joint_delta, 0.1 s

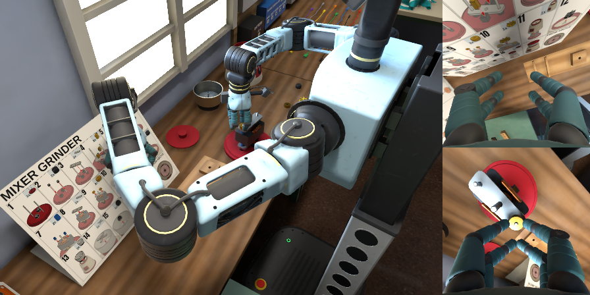R joints 76 19 -81 113 -101 98 137, 352 4 135, 0 0 -100, -70 71 0, 19, tips 18 -18 131, 19 18 131, -19 8 128, -19 -6 127. L joints 81 77 -71 110 -89 100 -70, 426 358 200, -1 0 -100, -23 -97 0, 43, tips 19 30 131, 19 -30 131, -19 -29 131, -19 30 131. Torso joints 669. Base. Camera -68 674 815, 42 -57 -70, -81 -58 0

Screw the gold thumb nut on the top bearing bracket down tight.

R489507510499493508674486t501500500i500500499m500500499r500500499 L500500500500500500500501t500500500i500500500m500501500r500500500 B500500500
